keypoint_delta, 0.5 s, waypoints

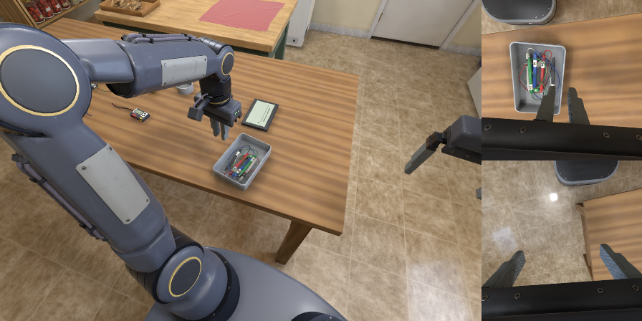R 380 362 218, 0 100 0, -89 0 45, 110. L -56 476 436, 0 100 1, -85 0 53, 17. Camera 624, 0 81 58, 100 0 0

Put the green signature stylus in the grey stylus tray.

R500500500500500500500500500 L439481510499499499499500500
